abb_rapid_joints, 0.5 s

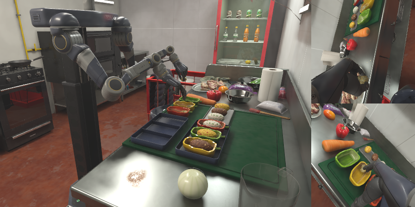R joints -11 49 -61 82 12 -84 55, 465 145 972, 0 0 -100, 96 29 0, 96, tips 15 -12 123, 23 106 124, 6 106 126, -10 40 66, -21 39 60. L joints 98 41 -49 85 58 -85 -83, 355 585 970, 12 38 -92, -83 55 12, 9, tips 16 -30 124, 16 -63 125, 7 -45 63, -10 -43 56, -21 -41 51. Torso joints 670. Base. Camera 890 -904 1350, -43 83 -35, 89 46 -1
T_ROB_R: MoveAbsJ [-11.2,48.6,-60.7,81.8,12.0,-84.3,55.1], vmax, fine, tool0;
T_ROB_R: g_MoveTo 96.0;
T_ROB_R: Set_thumb [15.1,-12.3,123.0];
T_ROB_R: Set_index [23.3,105.5,124.3];
T_ROB_R: Set_middle [6.4,105.9,125.8];
T_ROB_R: Set_ring [-9.8,39.8,66.1];
T_ROB_R: Set_little [-20.8,38.6,59.8];
T_ROB_L: MoveAbsJ [98.1,41.5,-49.2,84.6,58.4,-84.7,-82.6], vmax, fine, tool0;
T_ROB_L: g_MoveTo 8.9;
T_ROB_L: Set_thumb [15.5,-30.2,124.3];
T_ROB_L: Set_index [15.6,-63.4,124.9];
T_ROB_L: Set_middle [6.6,-44.8,63.1];
T_ROB_L: Set_ring [-9.8,-43.2,56.4];
T_ROB_L: Set_little [-21.3,-41.4,51.3];
Set_torso [670.2];
Set_base [0.0,0.0,0.0];

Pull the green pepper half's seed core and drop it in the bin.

T_ROB_R: MoveAbsJ [-11.2,48.5,-60.8,81.7,11.9,-84.1,55.1], vmax, fine, tool0;
T_ROB_R: Set_thumb [14.9,-12.0,123.1];
T_ROB_R: Set_index [23.1,105.6,124.3];
T_ROB_R: Set_middle [6.3,106.1,125.7];
T_ROB_R: Set_ring [-9.8,39.9,65.8];
T_ROB_R: Set_little [-20.5,38.6,59.8];
T_ROB_L: MoveAbsJ [93.3,30.6,-23.5,75.4,44.4,-76.6,-97.8], vmax, fine, tool0;
T_ROB_L: g_MoveTo 0.0;
T_ROB_L: Set_thumb [16.3,-43.6,120.3];
T_ROB_L: Set_index [17.4,-50.9,120.8];
T_ROB_L: Set_middle [6.6,-45.0,63.8];
T_ROB_L: Set_ring [-10.7,-43.2,55.4];
T_ROB_L: Set_little [-21.0,-41.4,51.2];
Set_torso [671.2];
Set_base [-0.1,0.1,0.0];
